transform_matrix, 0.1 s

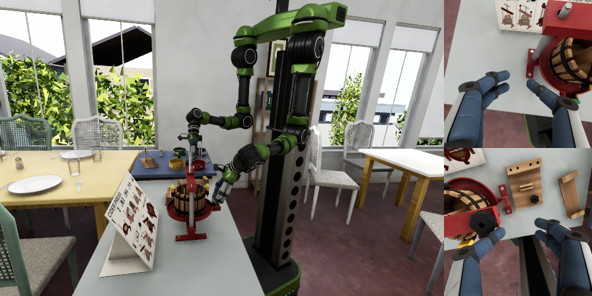R 423 -152 996, -1 -1 -100, -44 -90 2, 48, tips 0 -30 144, 12 35 146, -12 36 147. L 478 208 943, 48 -11 -87, -31 -95 -6, 27, tips 0 23 145, 12 -22 147, -12 -21 146. Base. Camera 900 920 1386, -51 -82 -27, -86 51 5
right matrix: 0.896 -0.444 -0.009 0.423 -0.444 -0.896 -0.015 -0.152 -0.001 0.017 -1.000 0.996; gripper: 0.048; thumb: 0.000 -0.030 0.144; index: 0.012 0.035 0.146; middle: -0.012 0.036 0.147
left matrix: 0.819 -0.309 0.484 0.478 -0.295 -0.949 -0.107 0.208 0.493 -0.055 -0.869 0.943; gripper: 0.027; thumb: 0.000 0.023 0.145; index: 0.012 -0.022 0.147; middle: -0.012 -0.021 0.146
base: 0.000 0.000 0.000

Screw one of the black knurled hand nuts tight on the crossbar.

right matrix: 0.899 -0.439 -0.011 0.425 -0.439 -0.898 -0.015 -0.126 -0.003 0.018 -1.000 0.995; gripper: 0.057; thumb: 0.000 -0.039 0.145; index: 0.012 0.036 0.146
left matrix: 0.820 -0.309 0.482 0.480 -0.295 -0.949 -0.107 0.208 0.491 -0.054 -0.870 0.942; gripper: 0.028; index: 0.012 -0.023 0.146; middle: -0.012 -0.022 0.146
